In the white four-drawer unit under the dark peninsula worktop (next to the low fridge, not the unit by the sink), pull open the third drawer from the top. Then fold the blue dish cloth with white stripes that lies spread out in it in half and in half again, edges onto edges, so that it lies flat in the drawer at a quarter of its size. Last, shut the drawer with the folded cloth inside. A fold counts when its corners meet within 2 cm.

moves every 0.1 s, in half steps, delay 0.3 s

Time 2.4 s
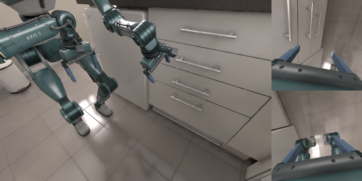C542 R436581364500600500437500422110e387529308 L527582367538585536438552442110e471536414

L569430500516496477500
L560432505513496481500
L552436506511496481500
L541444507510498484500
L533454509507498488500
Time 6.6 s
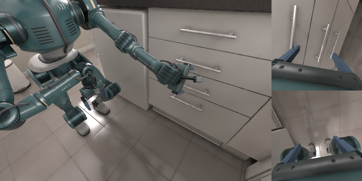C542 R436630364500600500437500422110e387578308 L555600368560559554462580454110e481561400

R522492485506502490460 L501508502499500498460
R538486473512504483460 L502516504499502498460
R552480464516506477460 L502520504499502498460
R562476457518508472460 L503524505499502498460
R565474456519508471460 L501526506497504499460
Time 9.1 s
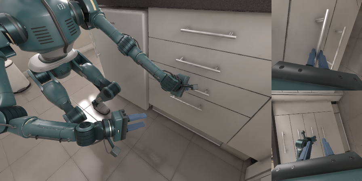C542 R502609318589525537482596479036e381588315 L565623381564559550462580453012e483569408

R519508526e518500509 L465504459490500507500
R510504517e509498505 L448504436484500512500
R505502506e505498502 L427506413477500517500
Re503500501 L425506407475500521500
L436506422476498520500
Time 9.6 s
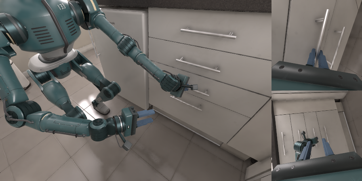C542 R509612325590523537483596480036e387589319 L563623379562562548460578451012e482569407

L442504430476498520500
L441504426475500518500
L446504433479500517500
L458504449484498512500
L473502466489498510521
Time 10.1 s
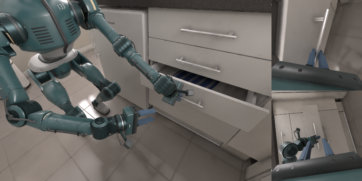C542 R510612325590523537483597480036e388589319 L546624358549580534449558437012e477566399

R504502505 L488502484
R510504511 L497502493496500502500
R517506523 L504498498
R524510531 L502496499
R528512535 L497486495
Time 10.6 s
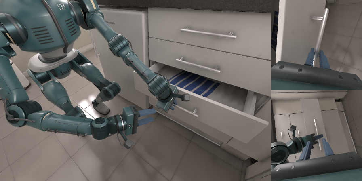C542 R510612326590523537483597480036e388589320 L538625348542587527445548432027e474563395

R532512540 L490476487
R536514552500498500500 L479458475
R539518563 L472442465496500502500
R544522574 L470426456490500502500
R548522583 L474408450487498502500
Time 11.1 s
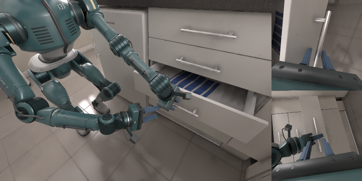C542 R516614331591522535484597481036e394590325 L540623349542587527445548432033e476564397

R551514569 L485404465488496499500
R533516533 L506440493492494502500
R521510525 L508456494494496501500
R512506516 L506468495496498500500
R506504508 L502486499498498501500
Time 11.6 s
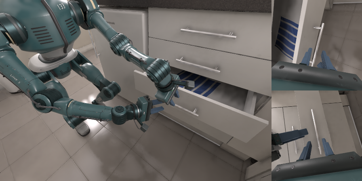C542 R525619345590522537484597481036e405587337 L537605342541589519444541428033e477561396

R504500503
hold
hold
R503502501
R506504504
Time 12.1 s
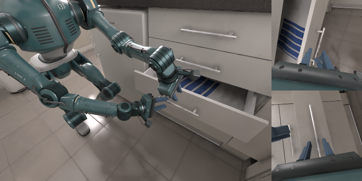C542 R528620348590523537484597480036e408586339 L537599341540590517445539426033e477559396

R514506507
R519510511
R522510514
R519510513499500498500
R514508511
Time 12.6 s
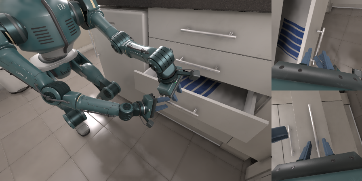C542 R531621350590523537484597480036e412583342 L537599341540590517445539426033e477559396

R508506507500500500464
R505502502
hold
hold
R500502500 L500500500500500500493
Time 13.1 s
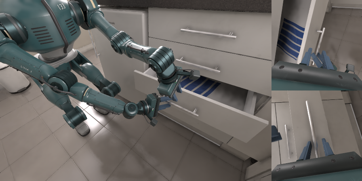C542 R534623352590522537484597480027e420575347 L537599341540590517445539426033e477559396

R497506499 L502500499498500501500
R496506495 L501498497496500500500
R489506485 L502494495492498502500
R479506475 L502492495490498502500
R466506456498502501500 L501488493487498502500
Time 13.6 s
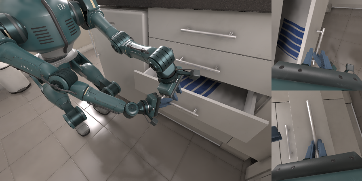C542 R534622352590522537484597480012e420575346 L538599341540590516445537425026e478560396

R454506440 L501490493487496502500
R443506427e430542440 L503490492487496502500
R438506421e431532440 L503490492486498504500
R437506419e435524447 L501490493486498504500
R437506419e441516455 L502490495487496502500
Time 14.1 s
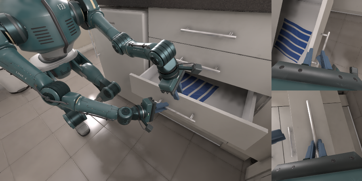C542 R525622341590523537484597480012e406587337 L538596339538592507447528420026e478561398

R438508421498502501500e444512458 L502490495487496502500
R440508420e448506461 L503490492487498502500
R440508420 L503490492486498502500
R438508416 L503490492486498504500
R438508416498504501500 L501490493488498503500
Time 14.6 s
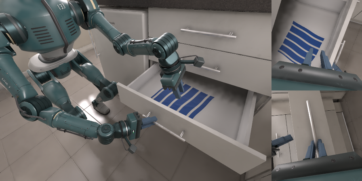C542 R509622321590523537484597480012e391591324 L539594337536593497449517416026e479563400

R439508418 L501488493487496502500
R442508421 L503490492487496502500
R445510426 L503492492488498503500
R458510440 L502494495492498502500
R474510459 L501496497496498500500
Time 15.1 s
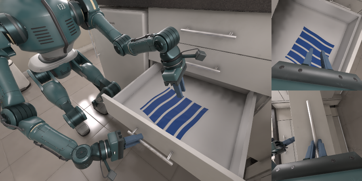C542 R493622302590522537484597480012e380590317 L539591335534593486451505413026e479565401

R490510478
R497510488
hold
hold
R500502500500500500500
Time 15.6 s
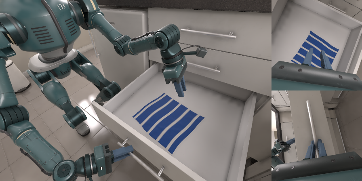C542 R486622294590522537484597480012e377589314 L539589334533593482452500412026e479565401

hold
hold
hold
R500500500
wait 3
R500502500500500500521
R500506496498502501500
R498508492496504502500
hold
